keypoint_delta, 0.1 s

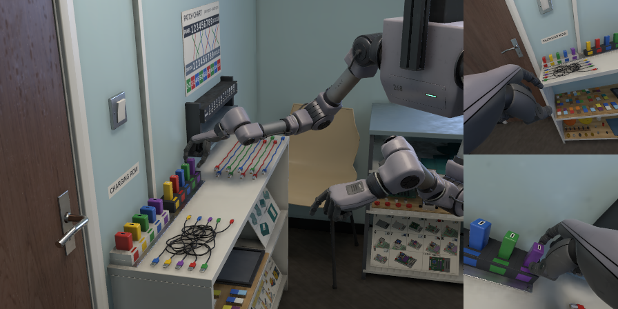R -147 705 1890, -28 96 -7, -89 -23 40, 10, tips 21 31 125, 23 79 126, 5 34 76, -11 32 67, -26 33 61. L 234 632 1275, -27 91 30, 96 26 8, 15, tips 21 -35 124, 25 -95 126, 5 -35 76, -11 -33 67, -26 -32 61. Base. Camera 785, -1 34 94, 100 3 0

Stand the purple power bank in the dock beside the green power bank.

R500500500496499501504501498t500500500i500497500m500500500r500499501l500500500 L500500500496499500505501500t500500500i500500500m500500500r500500500l500500501 B500500500
